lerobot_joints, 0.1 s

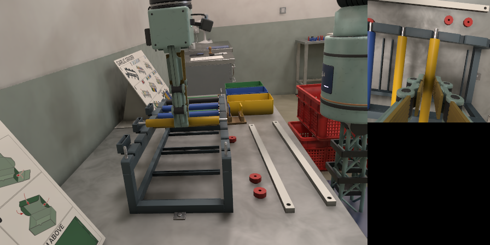R joints -44 54 79 0 47 44, 692 647 163, 0 0 -100, 0 100 0, 19. Torso joints 235. Base. Camera 599 1302 372, 13 -94 -32, -99 -10 -9
{"j1.pos": -44.3, "j2.pos": 53.9, "j3.pos": 79.1, "j4.pos": 0.0, "j5.pos": 47.0, "j6.pos": 44.4, "grip.pos": 11, "t1.pos": 235.1, "forward.pos": 0.0, "left.pos": 0.0, "turn_left.pos": 0.0}

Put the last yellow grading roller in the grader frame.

{"j1.pos": -44.3, "j2.pos": 54.2, "j3.pos": 79.1, "j4.pos": 0.0, "j5.pos": 46.8, "j6.pos": 44.4, "grip.pos": 6, "t1.pos": 235.1, "forward.pos": 0.0, "left.pos": 0.0, "turn_left.pos": 0.0}
